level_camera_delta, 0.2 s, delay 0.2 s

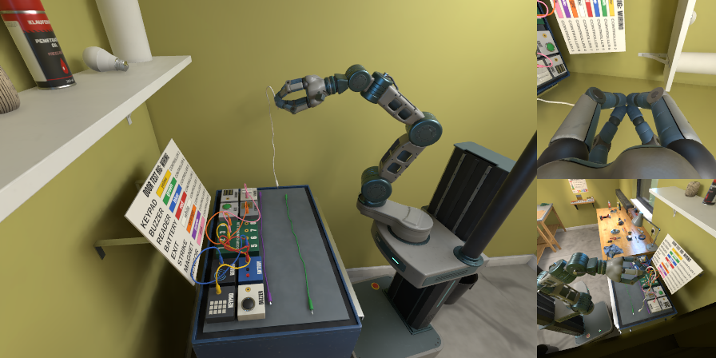R 36 244 864, -95 29 10, -13 -69 71, 6, tips 0 -13 155, 13 0 156, 0 12 156, -12 0 156. Base. Camera 1676, -1 55 83, 100 1 0

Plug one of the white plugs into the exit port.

R500502503500501499494t500525483i463500470m500464470r536500470 B500500500
